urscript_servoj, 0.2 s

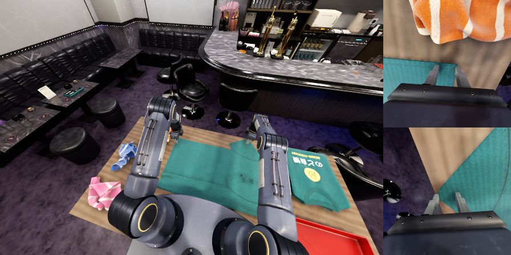R joints 3 86 -23 26 3 66 97, 684 -255 22, 0 0 -100, -98 21 0, 41. L joints -6 67 -28 76 10 38 77, 561 259 22, 0 0 -100, 100 -1 0, 41. Torso joints 589. Base. Camera 50 19 818, 62 16 -76, 25 -97 0
servoj([0.0564, 1.5055, -0.3949, 0.4612, 0.0468, 1.1469, 1.6889]) # right
rq_move(160) # right
servoj([-0.1033, 1.1768, -0.4927, 1.3209, 0.1674, 0.6574, 1.3429]) # left
rq_move(161) # left
set_torso([0.589])
set_base([0.000, 0.000, 0.0000])

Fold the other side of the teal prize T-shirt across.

servoj([0.0608, 1.5145, -0.3947, 0.4535, 0.0467, 1.1453, 1.6885]) # right
servoj([-0.0998, 1.1852, -0.4910, 1.3169, 0.1687, 0.6526, 1.3428]) # left
